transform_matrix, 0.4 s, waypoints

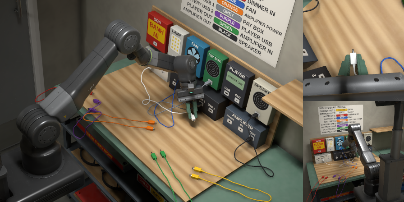R 704 -137 78, -8 -45 -89, -88 46 -15, 15. Base. Camera -456 -1138 1357, 53 58 -63, 77 -63 7
matrix: -0.476 -0.876 -0.079 0.704 -0.769 0.458 -0.446 -0.137 0.427 -0.151 -0.892 0.078; gripper: 0.015
base: 0.000 0.000 0.000

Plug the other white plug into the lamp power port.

matrix: -0.316 -0.949 0.007 0.675 -0.865 0.285 -0.413 -0.136 0.390 -0.137 -0.911 0.180; gripper: 0.000
